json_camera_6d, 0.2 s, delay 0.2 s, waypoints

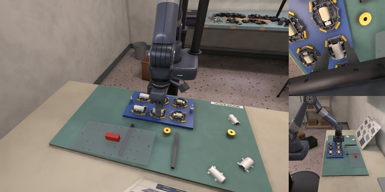R 60 52 609, 3 78 63, -28 61 -74, 39. Base. Camera 476, -3 -77 -63
{"arm": {"position": [0.060, 0.052, 0.609], "rotation": [0.961, 0.149, -0.235, -0.276, 0.610, -0.742], "gripper": 0.039}, "base": [0.000, 0.000, 0.000]}

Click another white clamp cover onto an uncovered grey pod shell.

{"arm": {"position": [0.060, 0.046, 0.604], "rotation": [0.963, 0.145, -0.227, -0.268, 0.610, -0.745], "gripper": 0.039}, "base": [0.000, 0.000, 0.001]}
